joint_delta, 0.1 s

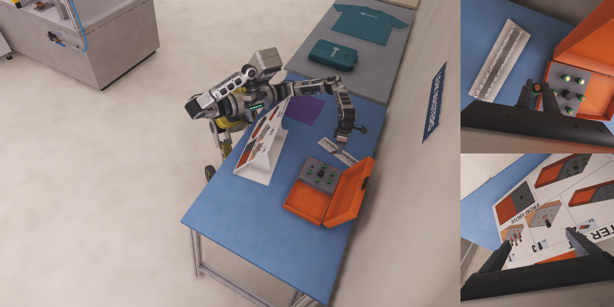R joints 141 37 -73 107 -56 104 -119, 292 -100 273, 40 16 -90, -37 93 0, 110. L joints 128 36 -116 72 -68 86 67, 557 251 125, 25 1 -97, 58 -80 14, 21. Torso joints 235. Base. Camera 1128 -705 1218, -55 30 -78, 42 90 6

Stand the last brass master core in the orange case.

L523506507598441451475480 B500500500
